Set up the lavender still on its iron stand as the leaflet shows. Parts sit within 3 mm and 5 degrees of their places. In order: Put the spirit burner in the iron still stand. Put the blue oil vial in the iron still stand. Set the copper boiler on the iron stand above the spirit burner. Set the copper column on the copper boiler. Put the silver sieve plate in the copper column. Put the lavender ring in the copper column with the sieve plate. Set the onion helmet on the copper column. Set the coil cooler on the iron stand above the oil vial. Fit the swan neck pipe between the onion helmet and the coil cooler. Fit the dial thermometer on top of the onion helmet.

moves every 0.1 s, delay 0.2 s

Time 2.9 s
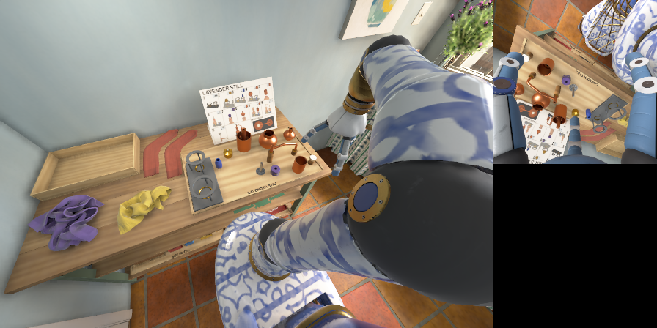C552 R560591334500600500409500459142t500418647i571541647m429541647e528528260

hold
R491501506499503499500t500506500i495497500m505497500
R477503516498507498500t500512500i490494500m510494500
R464506525496512496500t500511500i490494500m510494500
R457507529495517495500t500509499i491495499m509495499
R454508531494519494500t500506500i491495500m509495500
R454510532495520493500t500505500i490495500m510495500
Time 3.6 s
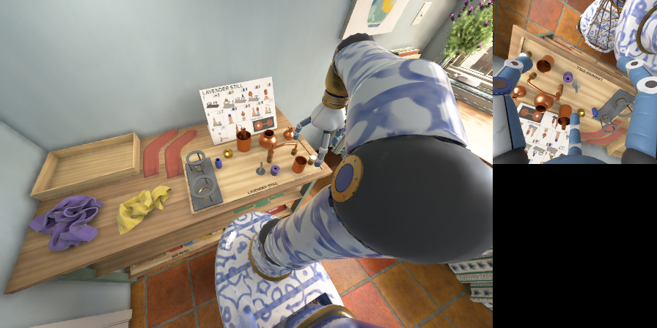C552 R547593344505600494403503475121t500431647i559534647m441534647e524527269

R454511532495520492500t500506500i490494500m510494500
R453511531496521492500t500507500i490494500m510494500
R454512531496520492500t500508500i490494500m510494500
R455514531497520492500t500508500i496498500m504498500
R456515531497519491500t500508500i496498500m504498500
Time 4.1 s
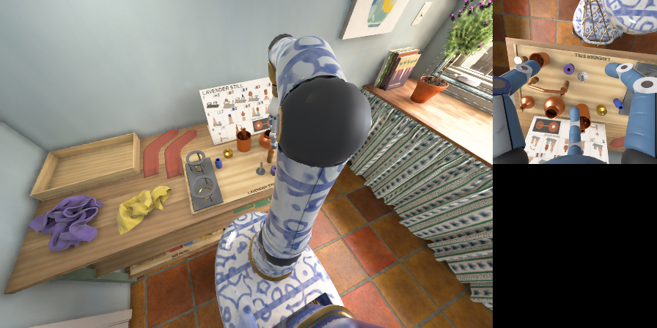C552 R520599362517596479403520514088t500443647i543525647m457525647e512528292

R456516530498519490500t500508500i497498500
R456518530498519490500t500498500i498499500
R456520530498519490500t500508499i485491497m515491497
R458522530499518489500t500503500i499500500m501499500
R460524529499517489500t500505500i502501500
